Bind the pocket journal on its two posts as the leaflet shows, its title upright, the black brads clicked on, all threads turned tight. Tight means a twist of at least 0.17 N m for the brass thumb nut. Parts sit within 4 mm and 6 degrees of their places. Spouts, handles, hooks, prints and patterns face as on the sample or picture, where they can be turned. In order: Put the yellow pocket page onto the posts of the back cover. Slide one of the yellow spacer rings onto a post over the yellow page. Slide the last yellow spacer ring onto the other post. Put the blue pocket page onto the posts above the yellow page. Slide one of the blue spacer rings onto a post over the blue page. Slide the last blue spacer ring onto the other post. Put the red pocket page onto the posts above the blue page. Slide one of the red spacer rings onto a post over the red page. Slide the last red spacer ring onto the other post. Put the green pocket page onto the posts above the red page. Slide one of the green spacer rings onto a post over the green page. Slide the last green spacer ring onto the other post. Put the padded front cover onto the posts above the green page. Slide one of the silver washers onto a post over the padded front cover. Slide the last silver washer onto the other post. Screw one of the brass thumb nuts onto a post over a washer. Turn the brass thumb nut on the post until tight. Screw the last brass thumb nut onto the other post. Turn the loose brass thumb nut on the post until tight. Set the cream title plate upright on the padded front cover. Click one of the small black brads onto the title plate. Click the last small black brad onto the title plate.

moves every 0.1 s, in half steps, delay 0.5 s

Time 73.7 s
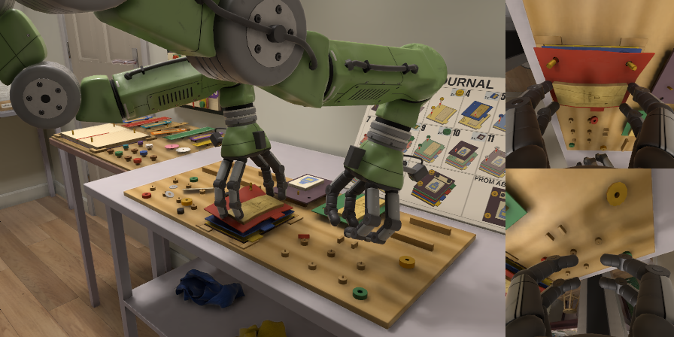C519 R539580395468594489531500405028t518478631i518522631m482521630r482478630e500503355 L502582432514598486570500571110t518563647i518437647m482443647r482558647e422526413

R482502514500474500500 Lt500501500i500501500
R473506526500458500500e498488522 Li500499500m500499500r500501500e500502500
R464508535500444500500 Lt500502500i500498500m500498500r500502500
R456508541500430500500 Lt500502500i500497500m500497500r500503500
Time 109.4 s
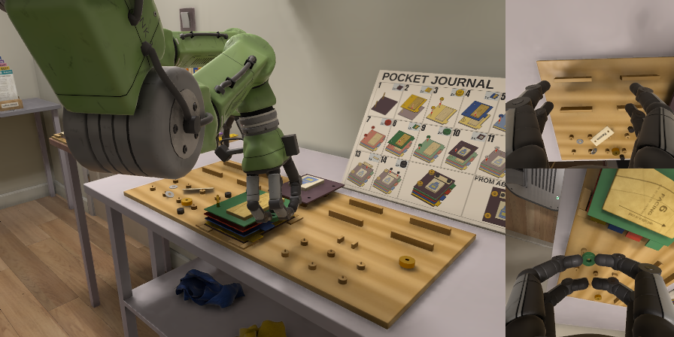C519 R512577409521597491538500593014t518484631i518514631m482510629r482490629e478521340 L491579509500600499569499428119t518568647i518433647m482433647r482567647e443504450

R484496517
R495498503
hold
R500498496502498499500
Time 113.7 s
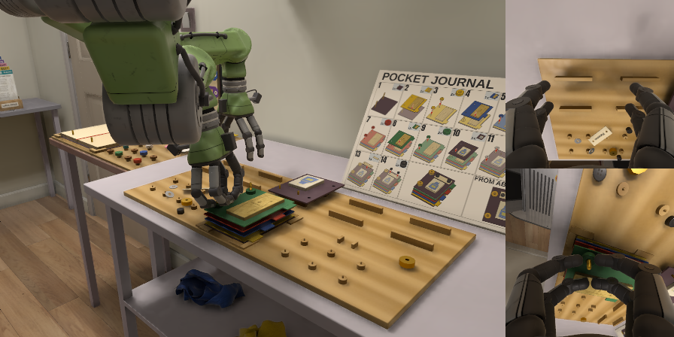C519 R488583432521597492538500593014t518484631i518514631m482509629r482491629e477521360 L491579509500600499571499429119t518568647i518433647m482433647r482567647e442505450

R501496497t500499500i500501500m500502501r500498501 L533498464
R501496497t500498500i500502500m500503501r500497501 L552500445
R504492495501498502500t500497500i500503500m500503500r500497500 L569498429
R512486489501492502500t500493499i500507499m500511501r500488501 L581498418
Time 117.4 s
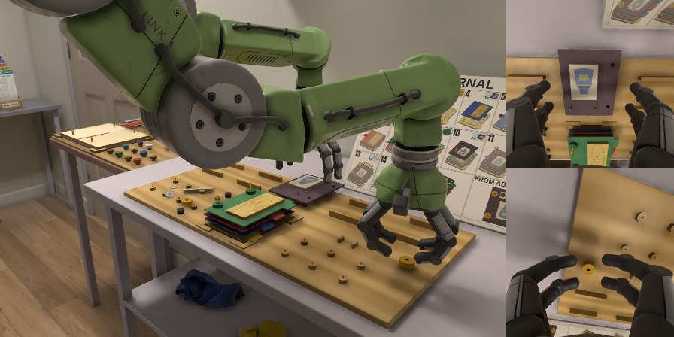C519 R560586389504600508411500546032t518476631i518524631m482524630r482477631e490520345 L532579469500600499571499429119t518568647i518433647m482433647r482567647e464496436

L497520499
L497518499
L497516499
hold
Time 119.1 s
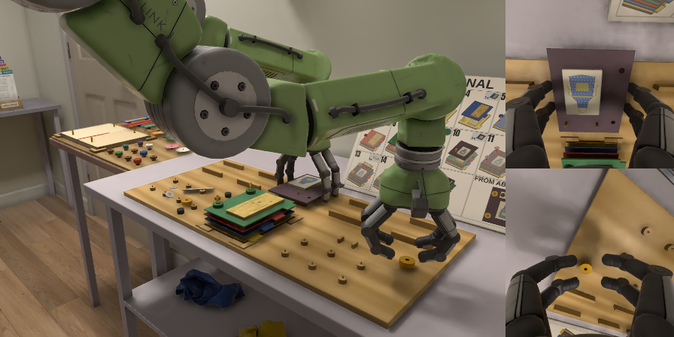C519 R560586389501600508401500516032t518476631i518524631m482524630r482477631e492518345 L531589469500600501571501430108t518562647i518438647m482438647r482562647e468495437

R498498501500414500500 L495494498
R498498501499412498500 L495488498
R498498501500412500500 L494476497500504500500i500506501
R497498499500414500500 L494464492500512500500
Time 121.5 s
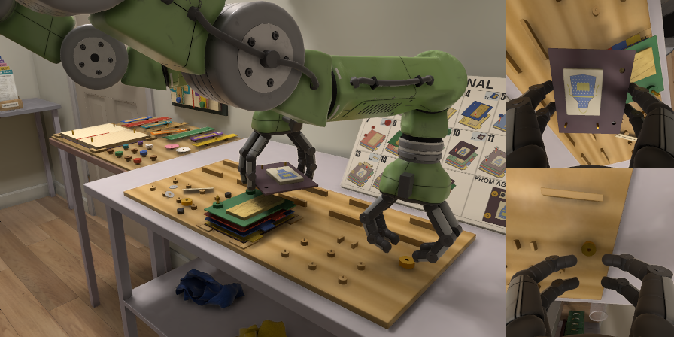C519 R560586389494600493579500439032t518476631i518524631m482524630r482477631e499509352 L513573443501600500404501472106t518562647i518440647m482440647r482561647e439513418

L481502478500552500500
L487502484498536501500
L494502492498518501500
hold
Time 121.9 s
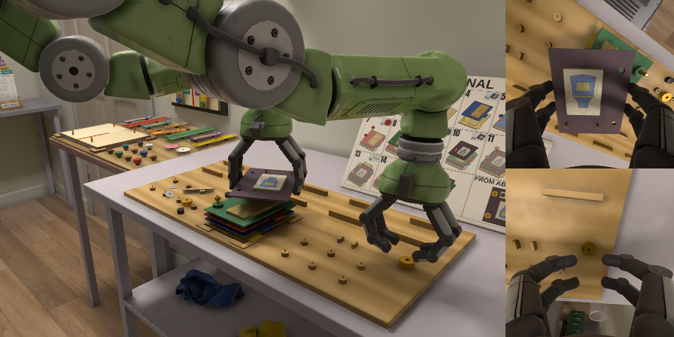C519 R560586389494600493579500439032t518476631i518524631m482524630r482477631e500508352 L508574435501600500406500534106t518562647i518440647m482440647r482561647e433517414

L498498501
L497498499
L497498499
L493498504
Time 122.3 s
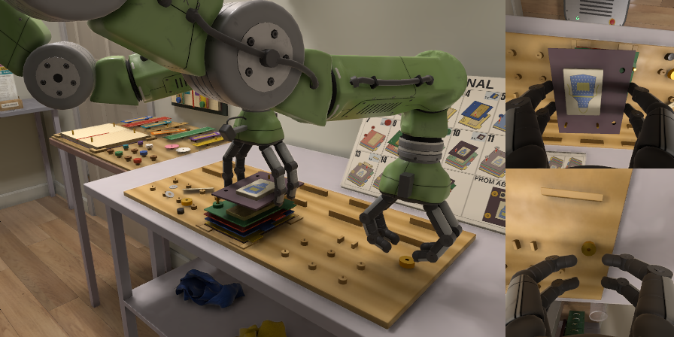C519 R560586389494600493579500439032t518476631i518524631m482524630r482477631e500508352 L504574430500600500426500568106t518562647i518440647m482440647r482561647e429519412

L488500511
L482502517502500499500
L479506520
L483508516
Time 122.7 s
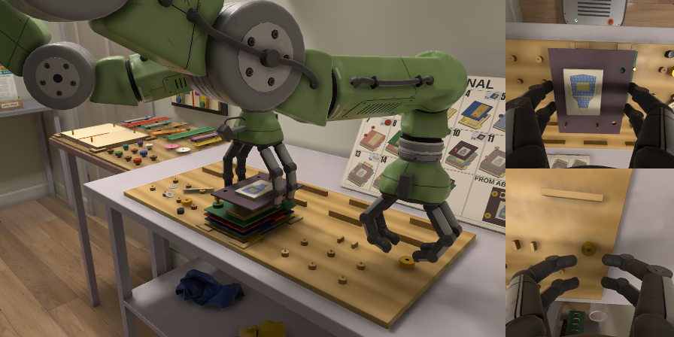C519 R560586389494600493579500439032t518476631i518524631m482524630r482477631e500508352 L504575430500600499428501569106t518562647i518440647m482440647r482561647e429519412

L489510508
L493508504
L496506500
L497506499
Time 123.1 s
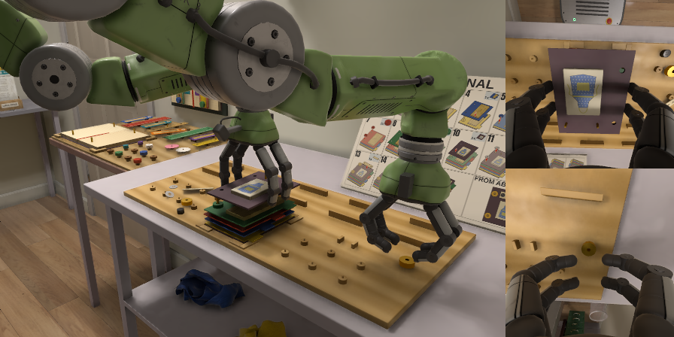C519 R560586389494600493579500439032t518476631i518524631m482524630r482477631e500508352 L502575432500600500428500569106t518562647i518440647m482440647r482561647e428519413

L497506499
L498506501
L498508501
L499516498
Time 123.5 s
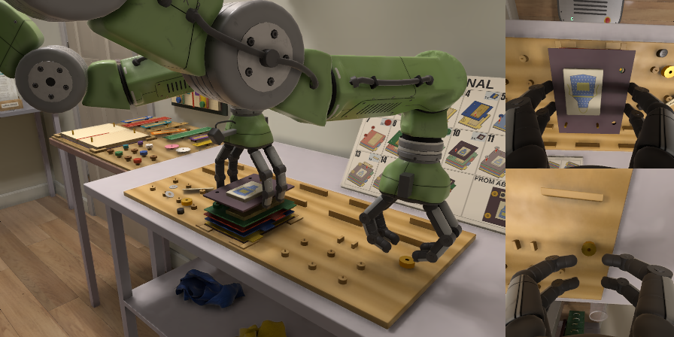C519 R560586389494600493579500439032t518476631i518524631m482524630r482477631e500508352 L500577434500600500428500569106t518562647i518440647m482440647r482561647e426520413

L499520498
L497512499
hold
hold
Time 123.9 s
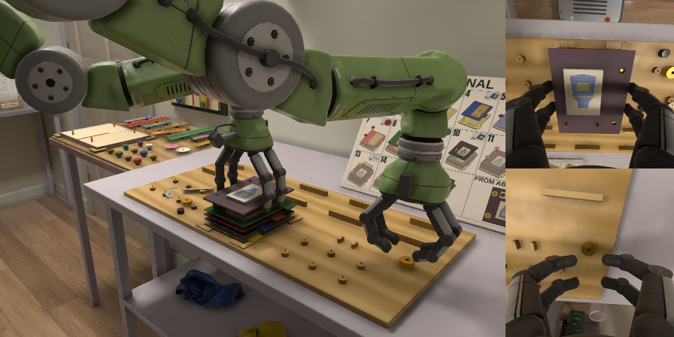C519 R560586389494600493579500439032t518476631i518524631m482524630r482477631e500508352 L500579434500600500428500569106t518562647i518440647m482440647r482561647e426520413

Lt500498500i500503501m500503501r500496501
Lt500501500i500501500m500500501r500500501
L497494499i500499500m500499500r500501500
L497488499t500502500i500498500m500499500r500502500
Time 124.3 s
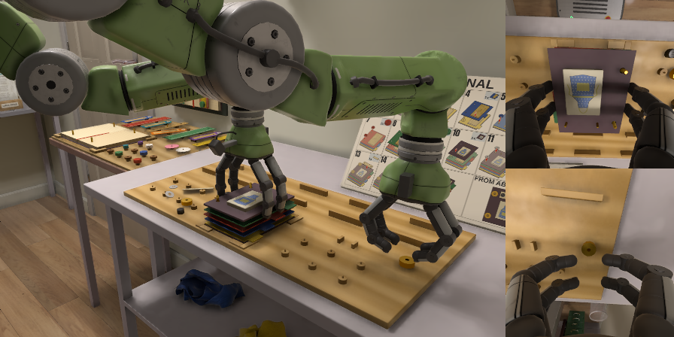C519 R560586389494600493579500439032t518476631i518524631m482524630r482477631e500508352 L500582434500600500428500569106t518562647i518440647m482440647r482561647e426521413

L499478498t500502500i500497500m500498500r500502500
L500472500t500503500i500497500m500497500r500503500
L498480501t500503500i500495500m500495500r500503500
L497492499m500496500
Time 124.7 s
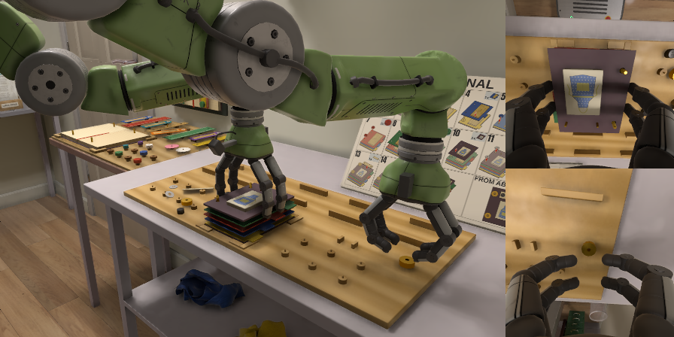C519 R560586389494600493579500439032t518476631i518524631m482524630r482477631e500508352 L500582434500600500428500569107t518563647i518440647m482439647r482563647e425521413

L497498499
hold
Lt500495500i500503500m500502500r500497500
L496492500t500489500i500509500m500508500r500492500
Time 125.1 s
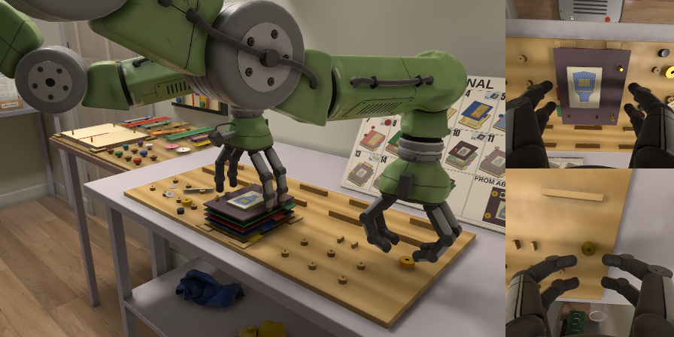C519 R560586389494600493579500439032t518476631i518524631m482524630r482477631e500508352 L500577434501600500428500569114t518566647i518436647m482437647r482566647e425520413

L495484503502496499500t500488500i500512500m500511500r500488500
L489480508502490499500i500512500m500511500r500488500
L481480515504484498500t500495500i500512500m500511500r500488500
L474482523504478498500t500497499i500512499m500511499r500488499
L467488531505472497500t500495500i500512495m500511497r500488495
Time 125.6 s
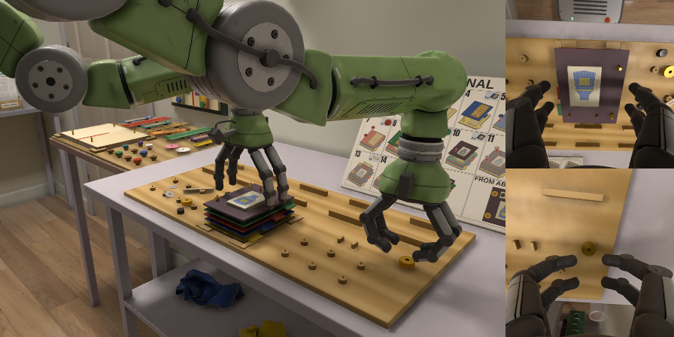C519 R560586389494600493579500439032t518476631i518524631m482524630r482477631e500508352 L500577434500600500428500569113t518564647i518435647m482435647r482565647e426520413

L461494537507464496500t500493500i500512489m500512491r500488489
L456498541509460495500t500492499i500513486m500513486r500487486
L455500542509458495500t500491494i500511489m500512487r500489489
L455504542510456497500t500491491i500510494m500511492r500490494
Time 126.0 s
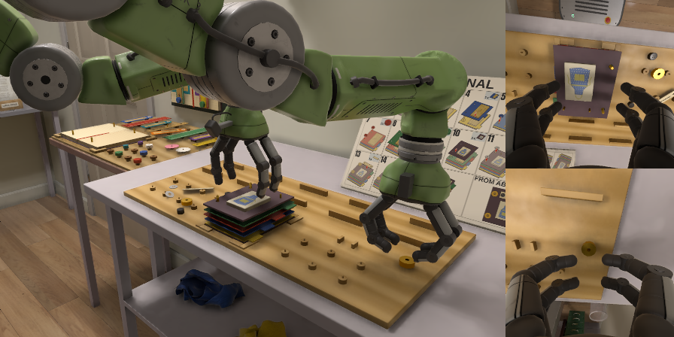C519 R560586389494600493579500439032t518476631i518524631m482524630r482477631e500508352 L497573437501600502422500563087t518553647i518450647m482449647r482550647e424519412

L455506542510456497500t500491488i500509498m500510497r500491498
L455508542511458499500t500489490i500505500m500505500r500495500
L455510542509458500500t500491493i500505500m500505500r500495500
L456512544509456500500t500492497m500504500
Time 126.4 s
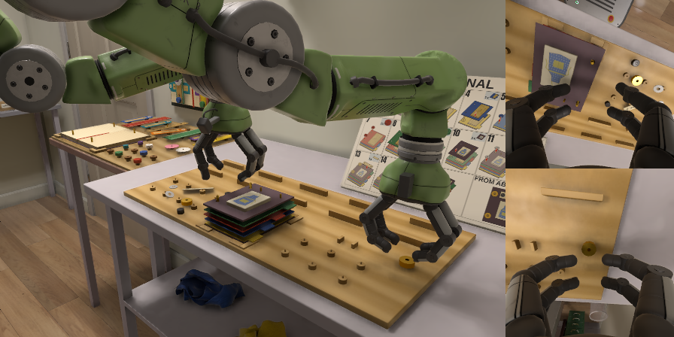C519 R560586389494600493579500439032t518476631i518524631m482524630r482477631e500508352 L489572445503600508408500540061t518544646i518467634m482466635r482533634e417520411

L456512544510458502500t500492499
L455514542510458502500t500497499m500501499r500499499
L455514542510458502500t500497498i500505498m500504498r500495498
L456514541511458503500t500497500i500501500m500501500r500499500
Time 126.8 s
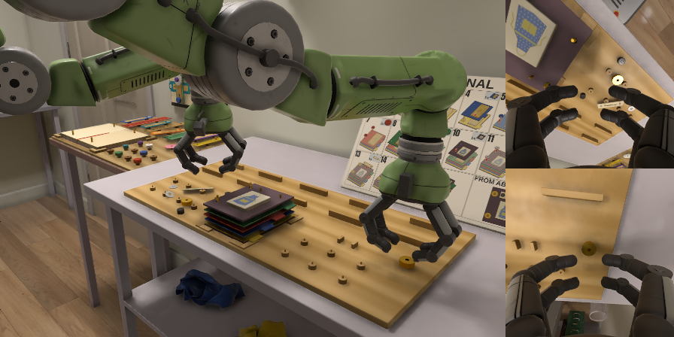C519 R560586389494600493579500439032t518476631i518524631m482524630r482477631e500508352 L480573455501599515400500509038t518531633i518477631m482476631r482524631e412520409

L457516543511458503500t500498500i500503499m500503500r500497500
L457518543509456504500t500499501i500498501m500499501r500502501
L457518543509458504500
L457518543510460506500m500498501
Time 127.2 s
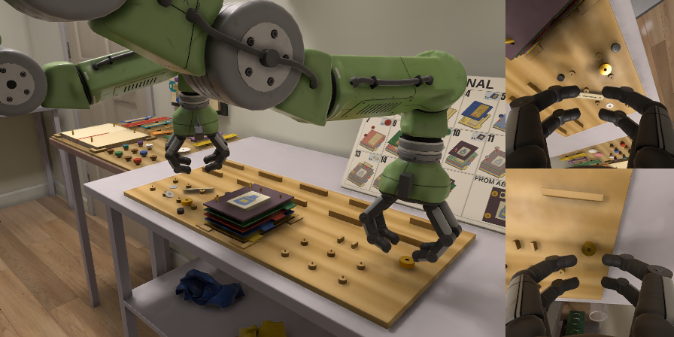C519 R560586389494600493579500439032t518476631i518524631m482524630r482477631e500508352 L470576464495598520403500478028t518523630i518479630m482479630r482521630e410520409

L459518538508462507500
L464516535506464506500
L470516529505470504500
L475514525505476504500
